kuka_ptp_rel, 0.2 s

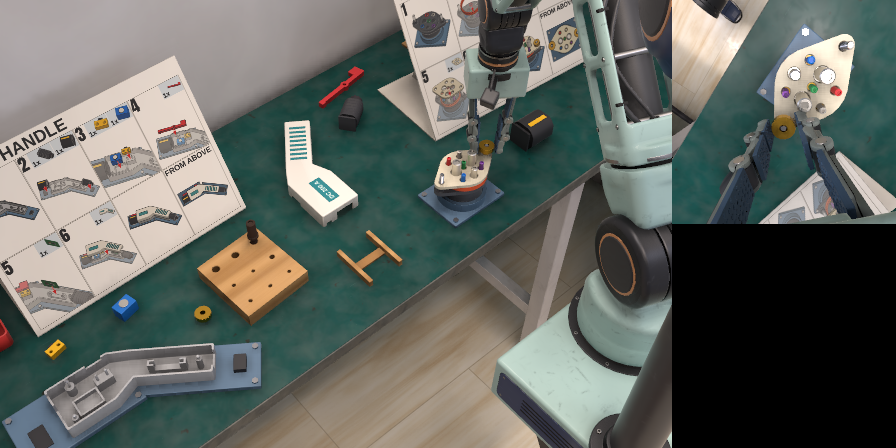R joints 21 38 -5 105 5 37 9, 469 -205 107, 0 0 -100, 61 79 0, 30. Torso joints 379. Base. Camera -213 609 1116, 53 -37 -76, -62 -79 -4

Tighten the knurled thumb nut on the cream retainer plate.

PTP_REL {A1 -4.96, A2 0.48, A3 -6.35, A4 -0.07, A5 6.50, A6 0.56, A7 19.55}
GRIP(23.0)
